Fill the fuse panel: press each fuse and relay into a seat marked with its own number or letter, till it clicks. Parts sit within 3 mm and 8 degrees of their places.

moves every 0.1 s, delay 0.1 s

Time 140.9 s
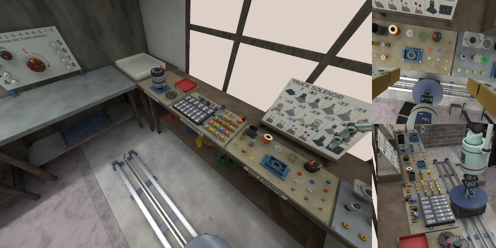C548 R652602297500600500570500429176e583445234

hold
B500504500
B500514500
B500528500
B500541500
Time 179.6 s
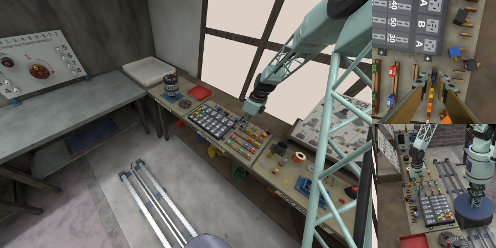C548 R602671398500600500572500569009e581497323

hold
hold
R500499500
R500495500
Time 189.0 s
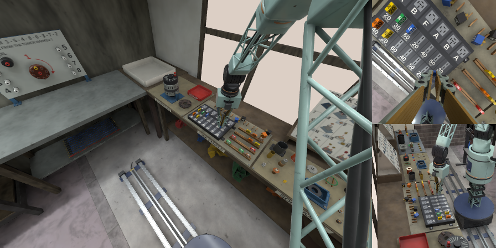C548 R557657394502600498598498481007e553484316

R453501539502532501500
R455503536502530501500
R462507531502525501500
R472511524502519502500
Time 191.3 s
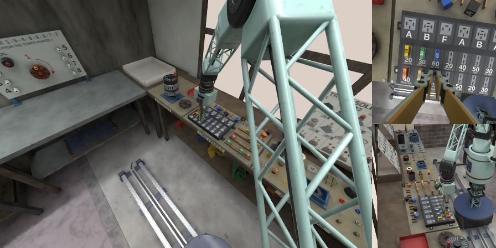C548 R531667416500600500570500428007e537501331

R500500500
hold
hold
hold
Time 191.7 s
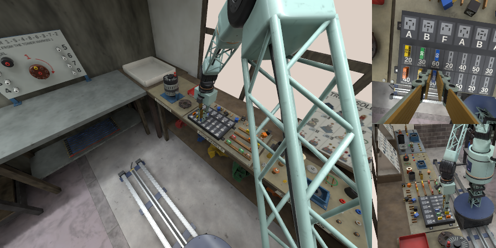C548 R531667415500600500570500428022e538501330

hold
R500499500
R500495500
R500489499
R504484498500498500500
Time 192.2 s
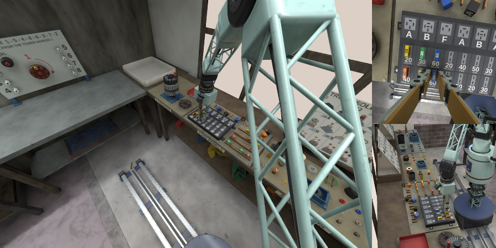C548 R531666415500600500570500428022e538500329

R510483497500495500500
R522488493500488500500
R535493489500480500500
R547498485499473500500
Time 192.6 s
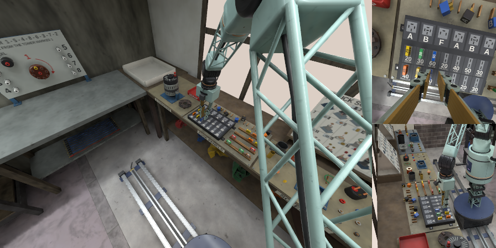C548 R536660414500600500576500435023e540496326

R554500483499470500500
R557500482499468500500
R558499481500467499500
R557500481500467499500
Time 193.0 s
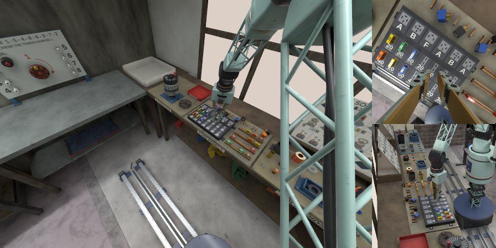C548 R561659406499600500598501479023e557491322

R557500481499468499500
R558500482499467498500
R557500482499467498500
R556501482500468498500
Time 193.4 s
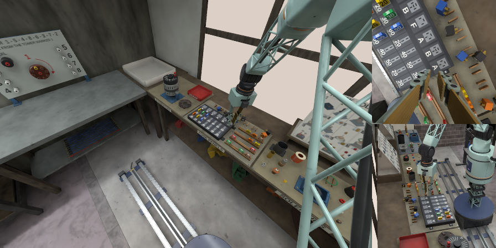C548 R582659399499600500598501522023e569489318

R553503483500470499500
R544506485499475499500
R534510489499481498500
R519511494500489498500
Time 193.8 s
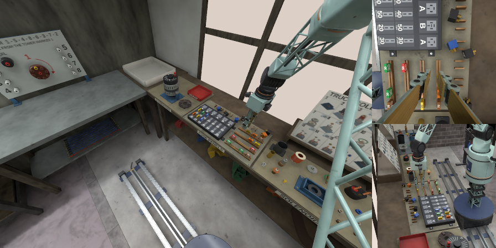C548 R604660391498600500579501561023e582489315

R508508498500495498500
R502504500
hold
hold
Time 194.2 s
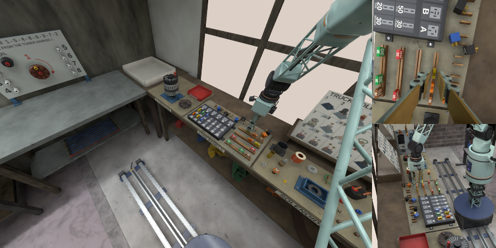C548 R610664390500600500572500570022e586490316

R499500500
hold
hold
R500505500
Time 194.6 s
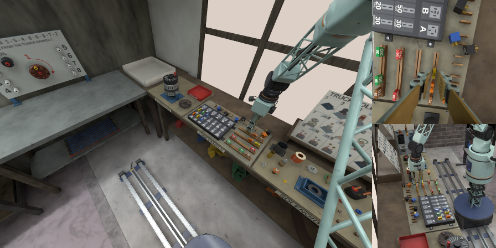C548 R610664390500600500572500570022e585490316

R500510500
R500513501
R500513500
R500510500
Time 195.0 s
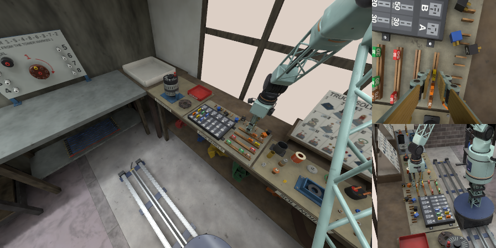C548 R610668390500600500572500569023e586493318

R500507500500500500478
hold
hold
hold
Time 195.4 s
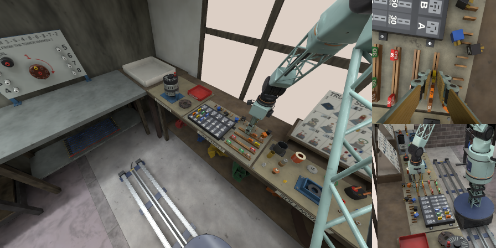C548 R610671390500600500572500569008e586494319

hold
hold
hold
R500495500
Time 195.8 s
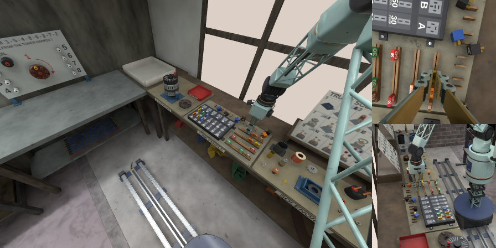C548 R610671390500600500572500569007e586494319

R500489500
R500482500
R498479501500502500500
R491480504500507500500
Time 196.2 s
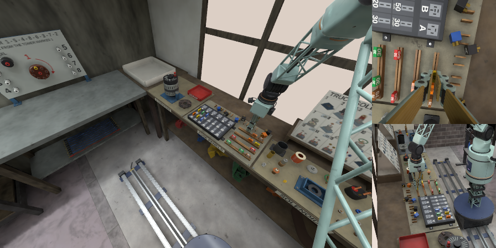C548 R610664390500600500573500569007e585490316

R481485509499513500500
R470493515499521500500
R461498519500528500500
R456501521500532500500
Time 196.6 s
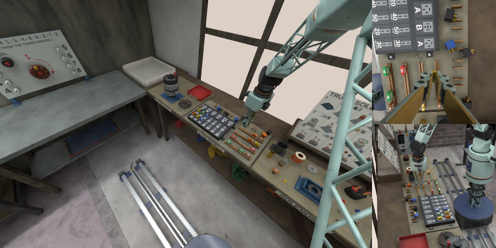C548 R600660394501600499587500549007e580489316

R454500522501533501500
R454500522501534501500
R454500521501534501500
R453500521501534501500
